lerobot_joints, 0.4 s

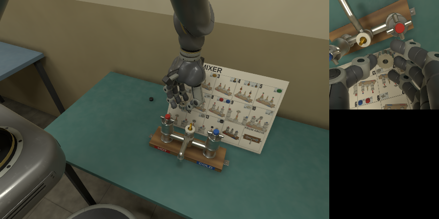R joints 52 37 37 111 -46 50 -81, 531 -191 220, 0 0 -100, 32 95 0, 27, tips 0 -24 176, 30 18 177, 0 26 178, -30 19 177. Torso joints 907. Camera 72 -367 661, 62 34 -70, 49 -87 1
{"j1.pos": 52.5, "j2.pos": 37.4, "j3.pos": 37.5, "j4.pos": 110.6, "j5.pos": -45.6, "j6.pos": 50.1, "j7.pos": -80.7, "grip.pos": 18, "thumb_x.pos": 0.0, "thumb_y.pos": -23.8, "thumb_z.pos": 175.9, "index_x.pos": 30.3, "index_y.pos": 18.0, "index_z.pos": 177.3, "middle_x.pos": 0.0, "middle_y.pos": 26.2, "middle_z.pos": 178.3, "ring_x.pos": -30.3, "ring_y.pos": 18.6, "ring_z.pos": 177.3, "t1.pos": 907.1}

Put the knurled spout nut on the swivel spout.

{"j1.pos": 57.5, "j2.pos": 38.4, "j3.pos": 37.5, "j4.pos": 109.4, "j5.pos": -46.8, "j6.pos": 50.8, "j7.pos": -91.6, "grip.pos": 8, "thumb_x.pos": 0.0, "thumb_y.pos": -19.0, "thumb_z.pos": 174.2, "index_x.pos": 30.3, "index_y.pos": 17.9, "index_z.pos": 177.4, "middle_x.pos": 0.0, "middle_y.pos": 20.0, "middle_z.pos": 176.5, "ring_x.pos": -30.3, "ring_y.pos": 18.9, "ring_z.pos": 177.3, "t1.pos": 907.2}
